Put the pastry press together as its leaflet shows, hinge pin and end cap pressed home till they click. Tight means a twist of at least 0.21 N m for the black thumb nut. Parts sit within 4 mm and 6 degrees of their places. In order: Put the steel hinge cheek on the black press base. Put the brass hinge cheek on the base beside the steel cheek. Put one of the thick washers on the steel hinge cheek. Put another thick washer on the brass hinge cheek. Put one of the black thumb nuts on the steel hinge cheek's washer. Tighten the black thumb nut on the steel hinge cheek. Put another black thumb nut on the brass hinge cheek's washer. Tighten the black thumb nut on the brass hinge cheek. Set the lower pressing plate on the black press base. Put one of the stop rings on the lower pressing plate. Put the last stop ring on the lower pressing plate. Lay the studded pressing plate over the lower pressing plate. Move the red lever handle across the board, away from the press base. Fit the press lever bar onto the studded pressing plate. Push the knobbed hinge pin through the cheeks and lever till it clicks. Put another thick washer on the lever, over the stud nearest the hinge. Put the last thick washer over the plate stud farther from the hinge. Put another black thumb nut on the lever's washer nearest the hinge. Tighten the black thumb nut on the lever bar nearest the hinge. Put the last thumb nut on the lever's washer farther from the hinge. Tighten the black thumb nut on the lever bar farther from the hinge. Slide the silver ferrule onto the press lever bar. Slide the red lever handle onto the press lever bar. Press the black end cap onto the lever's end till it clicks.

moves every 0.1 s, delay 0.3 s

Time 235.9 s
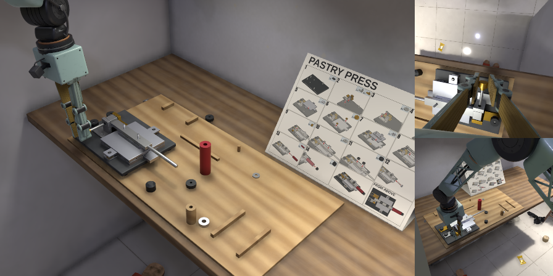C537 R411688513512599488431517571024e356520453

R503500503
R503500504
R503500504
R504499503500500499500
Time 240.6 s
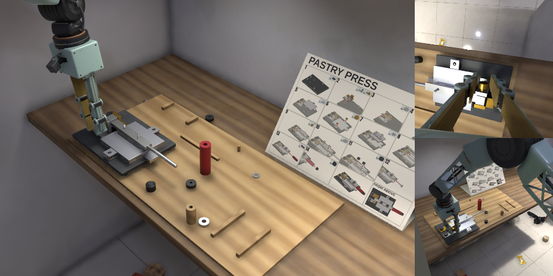C537 R420688521513599489431517570034e360527456

hold
R499491501
R498480502
R497470502
R499470501
R506479499499501500500
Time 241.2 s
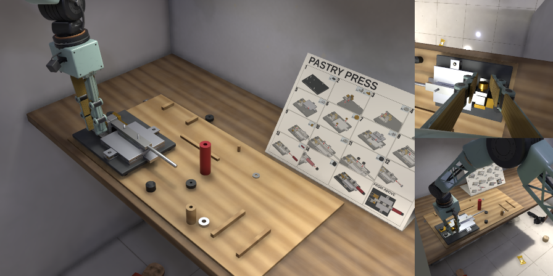C537 R420687521513599489431517570034e360526456

R514489496500503500500
R528498492501506500500
R541500486502508499500
R551501484503510499500
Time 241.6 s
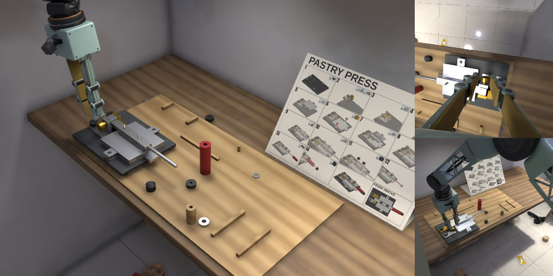C537 R420675521513598489431517571035e358520453

R555501482503511498500
R557500482503511497500
R556501483503511497500
R556501483504511497500
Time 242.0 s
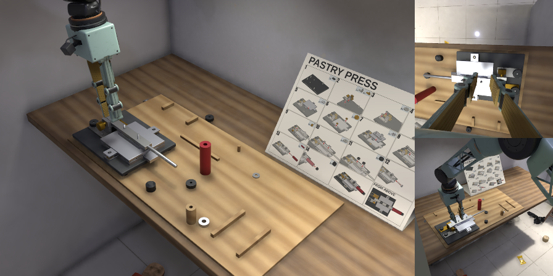C537 R433674517513599489438516577035e367523448

R556500482504510497500
R556500482504510497500
R557500483503511496500
R557501482503511496500
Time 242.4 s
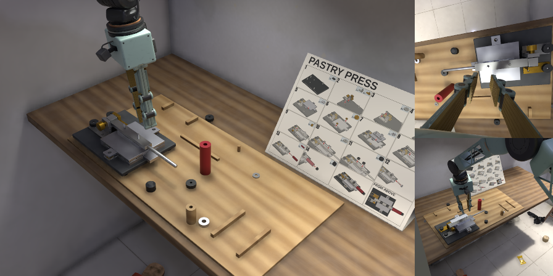C537 R461674509513599492455513588035e380529442

R557501482504511496500
R557501482504511497500
R557500483504511497500
R557501483504511497500
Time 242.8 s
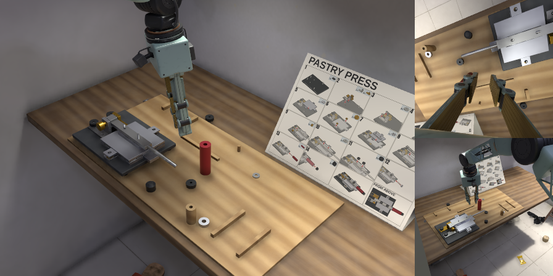C537 R485674501514599494470510595035e394539436

R556501482504510496500
R554502483504510496500
R549503486503509497500
R538508489502507497500
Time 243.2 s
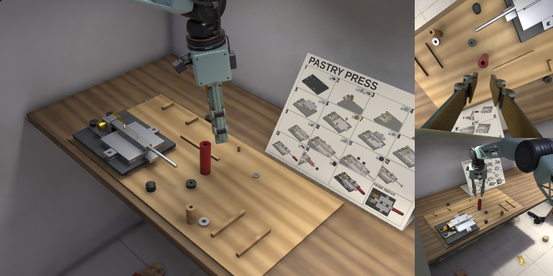C537 R510674493514599497487505599035e407554430

R525515494502505497500
R513522498
R505529501
R501532502
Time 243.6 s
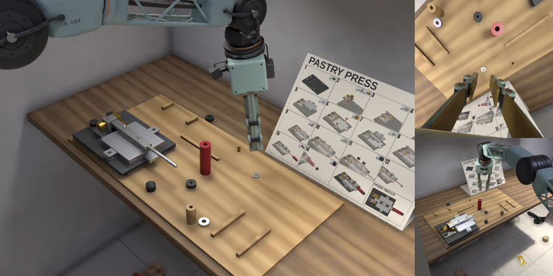C537 R530675486515599499500501600035e418574425

R500530501
R500523501
R500513501
R500504501
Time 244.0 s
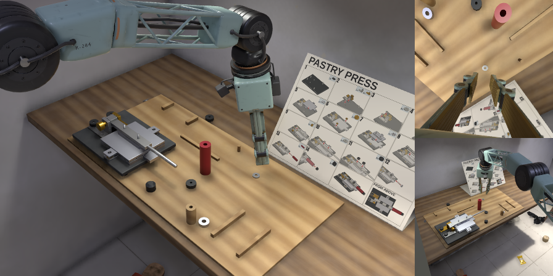C537 R533686486517599499503500600035e420583425

hold
hold
hold
R500503500
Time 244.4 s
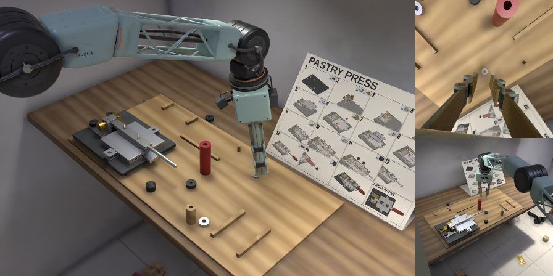C537 R534693486518598499502500600034e421585426

R501507500
R502512500
R502516500
R502514500
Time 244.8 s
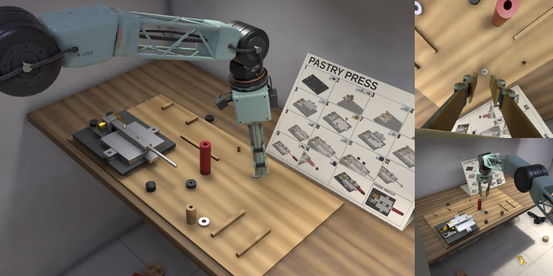C537 R533693486518598499502500600035e421585426

R502509500
R501503500
hold
R500503500500500500497
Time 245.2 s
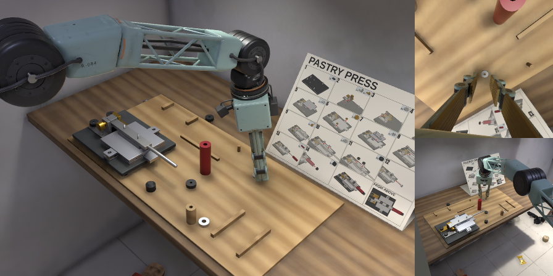C537 R534699486517598499502500600035e421590426

R500503500500500500492
hold
hold
hold
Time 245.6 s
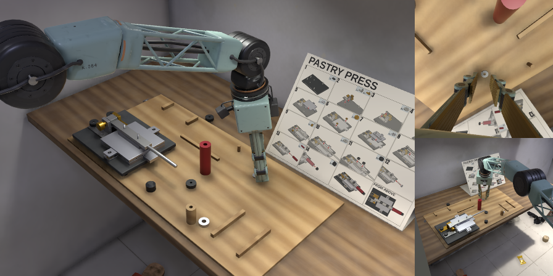C537 R534699486517598500502500600035e422591426

R500502500500500500496
hold
hold
hold
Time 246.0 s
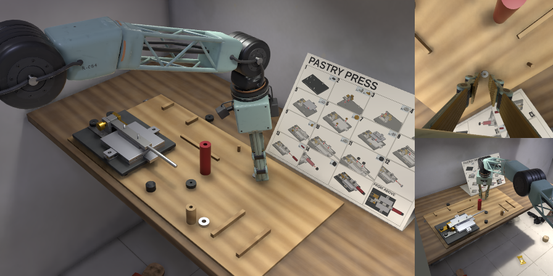C537 R534699486517598500502500600024e422591426

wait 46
R501502500500500500497
hold
hold
R500502500
R500502500500500500496
hold
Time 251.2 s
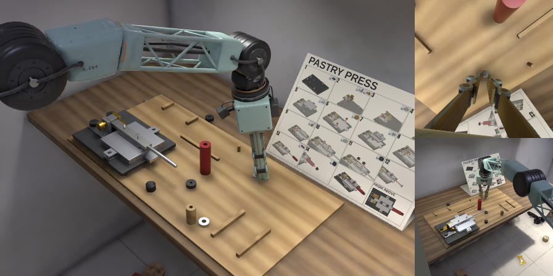C537 R534700486517599500502500600020e422591426

hold
R500502500500500500493
hold
hold
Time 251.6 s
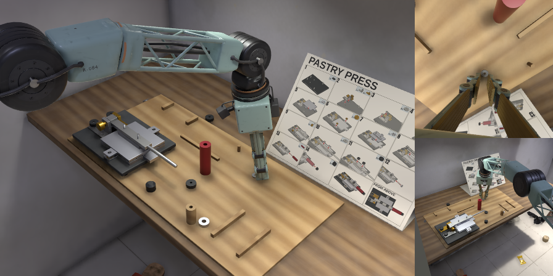C537 R535700486517599500502500600019e422592426

hold
R500493500
R500484500
R499476500
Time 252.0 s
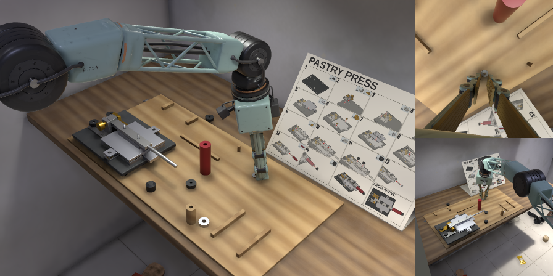C537 R535700486517599500502500600018e422592426

R498475500500501500500
R494469502
R487463504499503501500
R474465508499507501500
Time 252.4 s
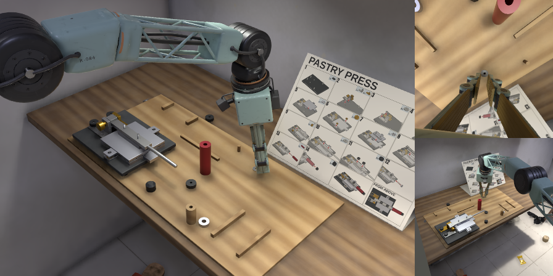C537 R535693486518598500502500600018e421587425

R461473512499509501500
R451482516499511501500
R446490518500513502500
R444497519499514503500
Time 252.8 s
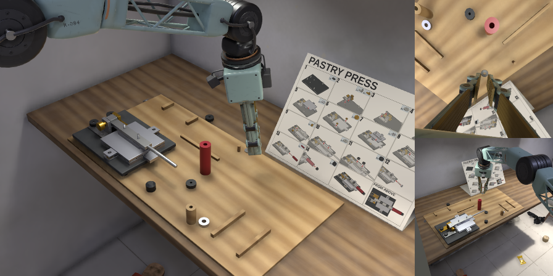C537 R526679489518598499510499600018e417571426

R443498519499514503500
R443500519499513503500
R443500518499513502500
R444500519499514502500
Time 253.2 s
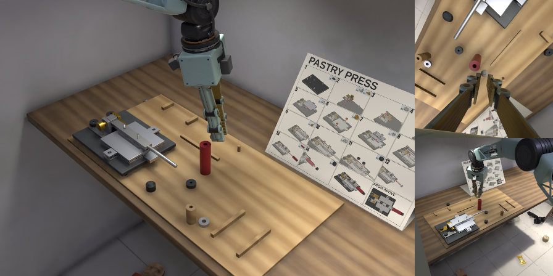C537 R503675496517598496529499596018e404549432

R443500519499514503500
R444500519499514502500
R445500519499514502500
R445500519499513502500
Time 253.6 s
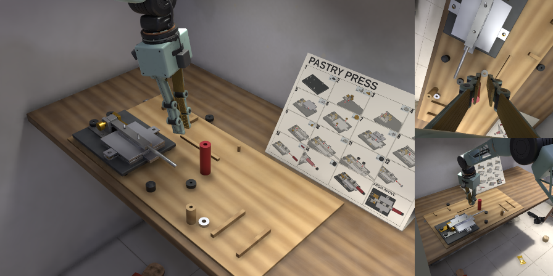C537 R478675504516598493548499588018e390537438

R448500518500512502500
R458500514500510502500
R470502510499507502500
R484508506499504502500
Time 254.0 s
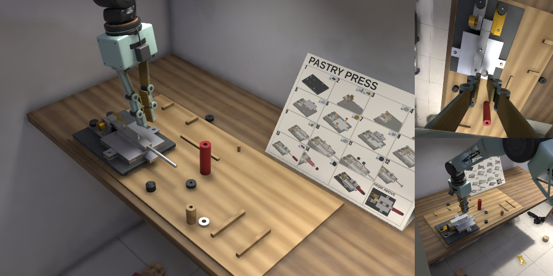C537 R454675512514598490564499577018e378530445

R495512503
R500511501
hold
R500500500
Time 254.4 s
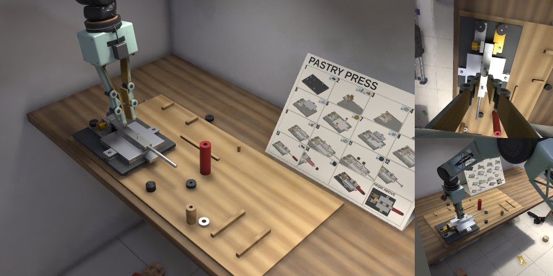C537 R443677516513598487571500570018e371528449

hold
hold
hold
R501502500501500500500
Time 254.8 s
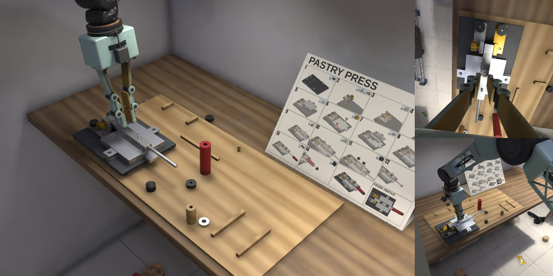C537 R443679516512599488571500570018e372529450

R501503499
R501503499501500500500
R500502500
R500502500
R500503500
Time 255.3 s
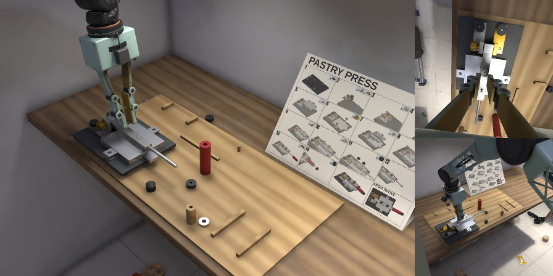C537 R443679516512599488571500570018e372529450

R500505500
R500506500
R500506500
R500505500
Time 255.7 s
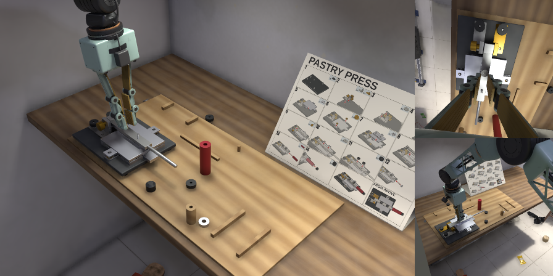C537 R443681516512599489571499570018e372530450

R500504500
R500503500
hold
hold
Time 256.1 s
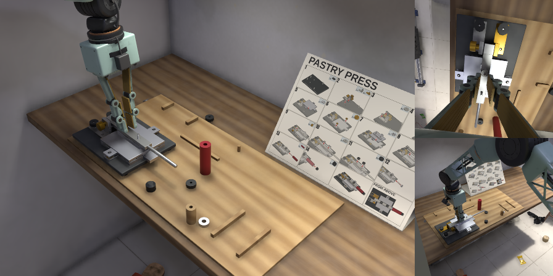C537 R443683516512599489571499570018e373531450

hold
R500500500500500500510
hold
hold
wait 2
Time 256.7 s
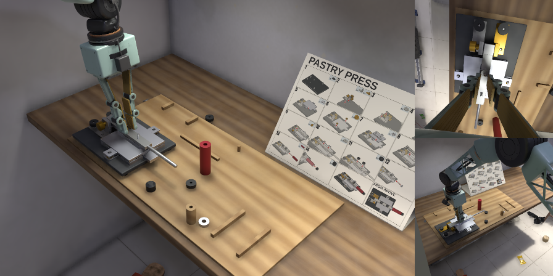C537 R443684516512599489571499570018e373531451

hold
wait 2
R500488501500502500503
R500478503501504500503
R501479508503512500503
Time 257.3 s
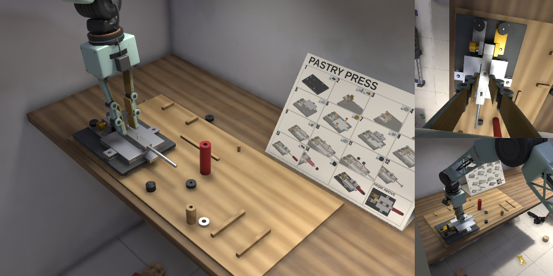C537 R443684516512599489571499570028e373531451

R502490515505522500503
R502499523507533500500
R502500528509541501500
R502501531510544502500
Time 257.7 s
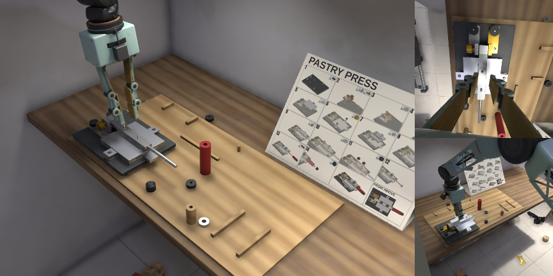C537 R443676518511599491580497560031e372528449

R502501531510544502500
R502501531509544503500
R503501531509544504500
R503501531508544506500
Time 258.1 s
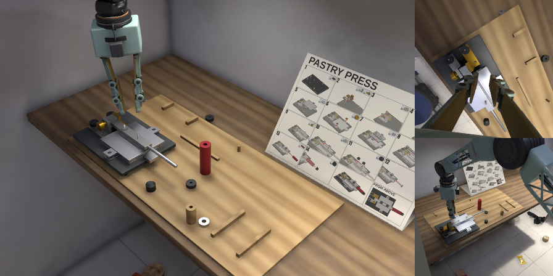C537 R444676531506600497600494502031e374534452

R502500531508544506500
R503501530507543507500
R502501530507542508500
R503501529506542509500
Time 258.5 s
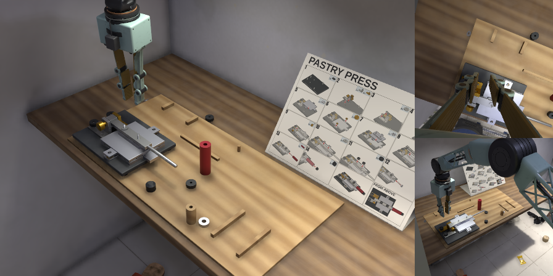C537 R445676544500600505579503439031e377542455

R503501529506541509500
R503503530505541510500
R502507530505541511500
R502514530504541512500
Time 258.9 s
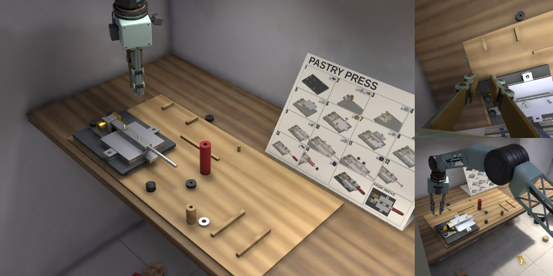C537 R446676555496599513533513407031e379552458

R503520529503540513500
R503527529503539513500
R503532525503534512500
R502530520503527510500
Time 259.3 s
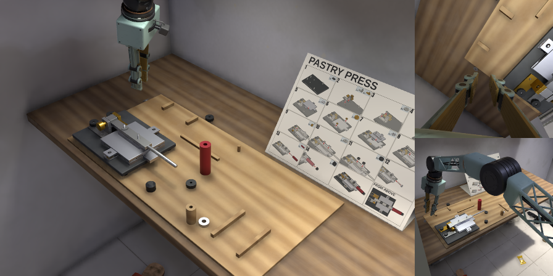C537 R447679570490597522462517409031e383566462

R502524513503517506500
R501515506503507503500
R501505502502502501500
R502503501
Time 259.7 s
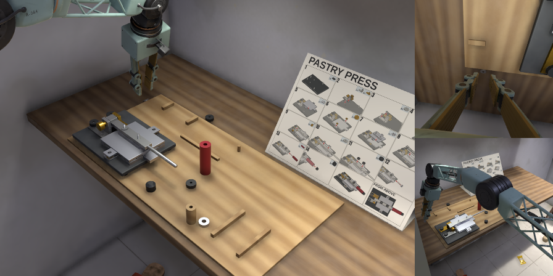C537 R447692579486595528423507437031e386587465

hold
hold
R500501500
hold
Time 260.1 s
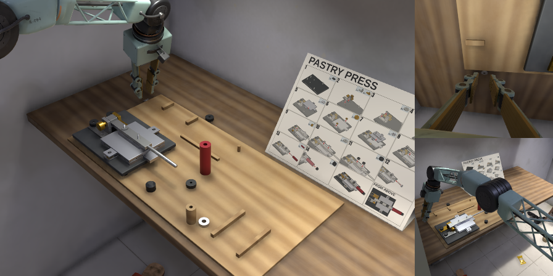C537 R447694580485594530421507440031e387590465

R500501500501500500500
R501504500502500501500
R500508500503500501500
R499513503502500501500
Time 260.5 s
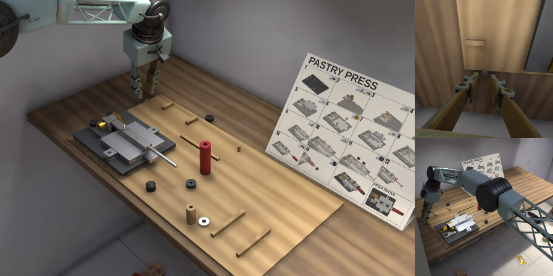C537 R447694580485594530421507440031e387590465

R497512505
R498511504
R499506502
R500502501
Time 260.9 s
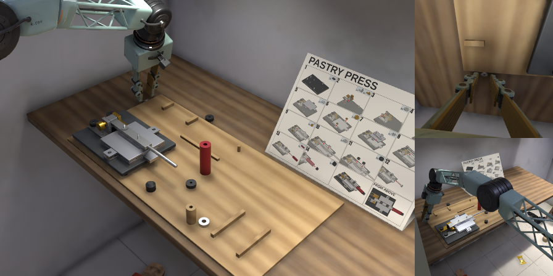C537 R447698581484593533421508440031e388590465

hold
hold
R501500500500500500496
hold
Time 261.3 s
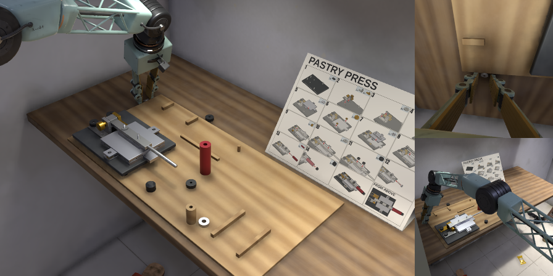C537 R447701582484593533421508440031e387593465

hold
hold
R500500500500500500496
hold
